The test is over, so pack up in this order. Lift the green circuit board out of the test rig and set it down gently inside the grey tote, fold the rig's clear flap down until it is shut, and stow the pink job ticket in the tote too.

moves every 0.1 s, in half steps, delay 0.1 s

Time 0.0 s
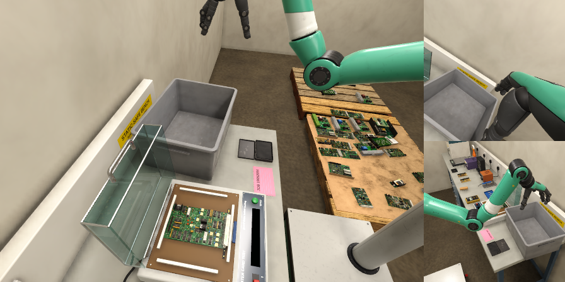C544 R513553437500600500401500517119t521486652i530630654m506630655

hold
Ri499500500m500498500
Ri497500500m500476498
Ri494500500m501446482
Ri493500499m502432454
Rm502450448
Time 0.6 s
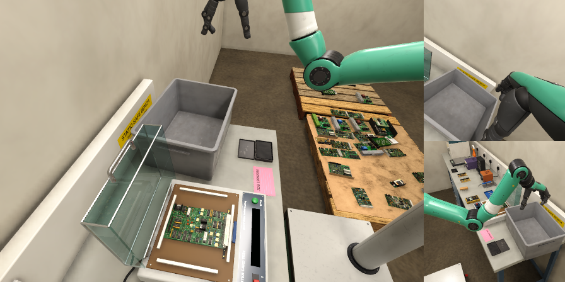C544 R513553437500600500401500517103t521486652i526629653m506591646

Rm502477461
hold
Rm501498492
Ri499499500m500500494
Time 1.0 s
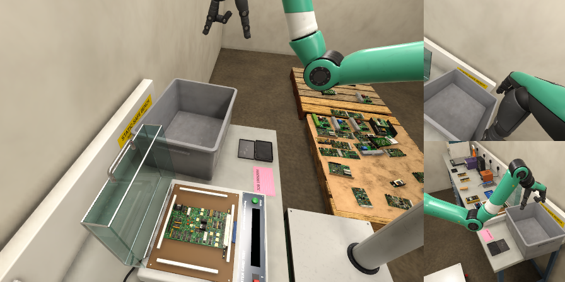C544 R513552437500600500401500517083t521486652i522625654m508554598

R501504491502498501500t500506501i499494500
R501510479502492504500t500511501i499489500
R499520460505486508500t500513501i500491499
R499530441507480511500t500513500
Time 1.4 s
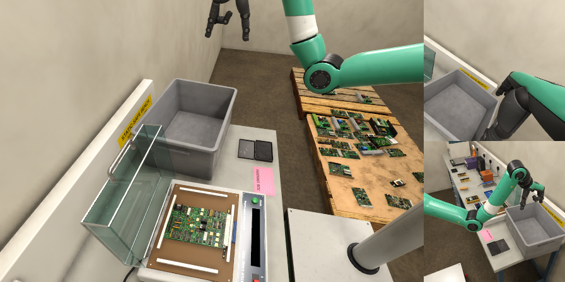C544 R513554434498600502401498513070t522494653i521615656m508555593

R499538425510474515500t500512500i500495499
R500544416510470518500t500512499i500490496
R500546411510470518500t500511495i501487491
R499546408510468515500t501512488i502487485
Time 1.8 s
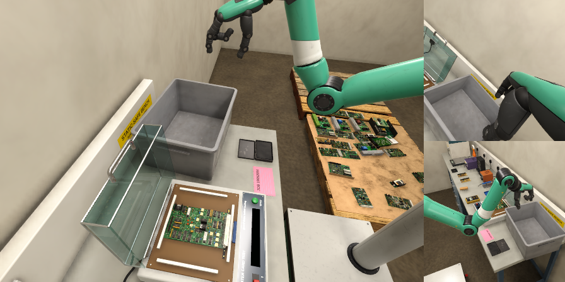C544 R512564414482598508402483489046t522511652i522601651m508555593

R498548407511468513500t502511483i503489484
R498550407511466513500t502506488i503490490
R499550406509466512500t501508491i502490495
R497550405510466511500t501510496i501494499
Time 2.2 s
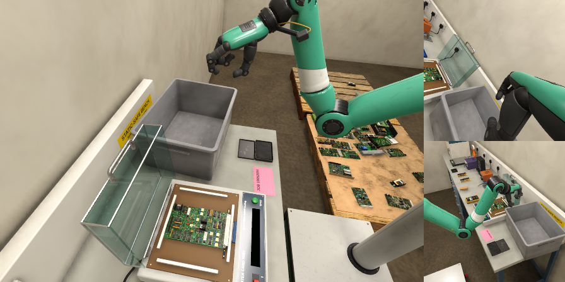C544 R512573397471595511409476466030t524522637i525589636m508555593

R495550404511466509500t500511497i500494500
R497550405510468506500i500496500
R497550405510468506500t500503500
R497550405511466505500
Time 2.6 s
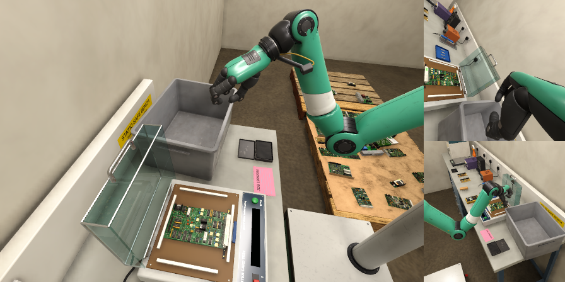C544 R511584375462592511422475443015t524533633i526582635m508555593

R497550405511466502500t500501500
R495550404512468500500t500498499
R496548406510468499500t500501499i500497499m500500499
R496548406511468497500t500501500i500500499m500499500
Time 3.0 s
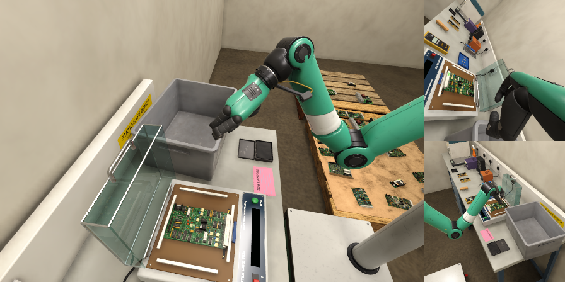C544 R510595354458590510439480423014t524533633i526581635m508555593

R495548404511468497500t500502499i500498499
R495548404511468497500t500501500i500501500m500500501
R493550407511470497500i500501501
R491554410511470497500
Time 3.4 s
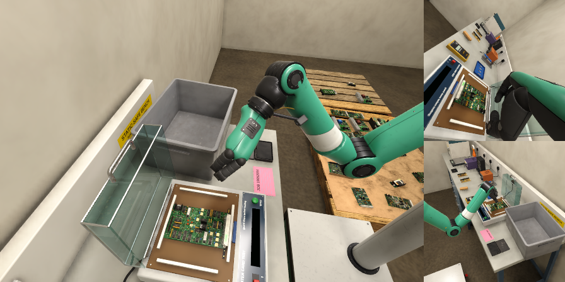C544 R509606333458590508459489409012t524535633i526580635m508554593

R489558418511472497500
R484564430510476499500
R479568445507480500500
R475570464504486498500
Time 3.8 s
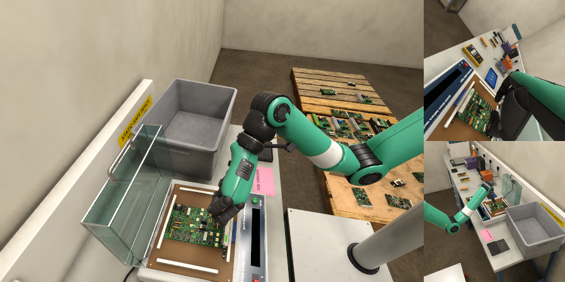C544 R506620315458590508478498402012t524535633i526581635m508554593

R476560481503492499500
R483542494
R490524501
hold
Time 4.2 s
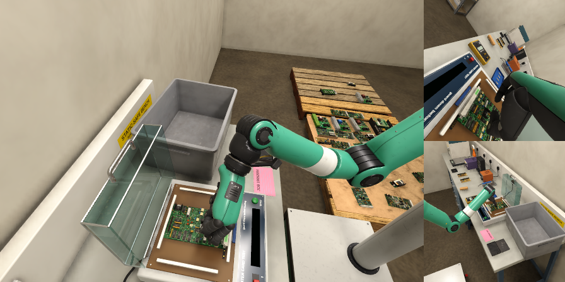C544 R502631311458591508483501401012t524535633i526581635m508554593

hold
hold
hold
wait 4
R495514501
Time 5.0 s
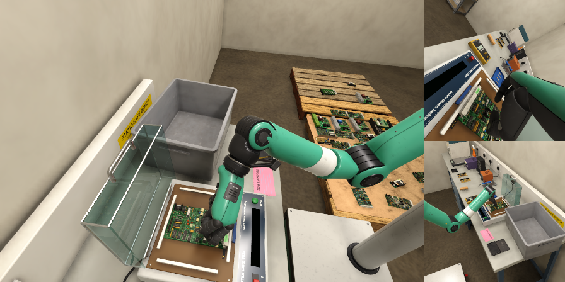C544 R502632312458590507483500401012t524535633i526581635m508554593

R489528503
R487536502
R486534501
R487528502
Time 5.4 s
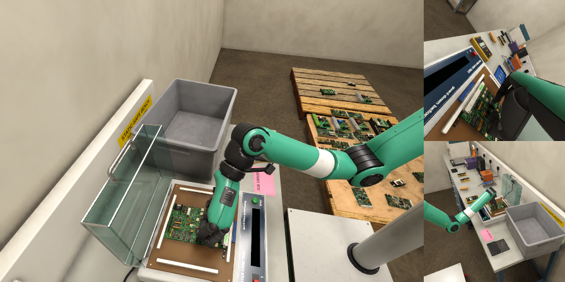C544 R499638312458591507483500401012t524535633i526581635m508554593

R492520502
R495512501
hold
Rt500500501
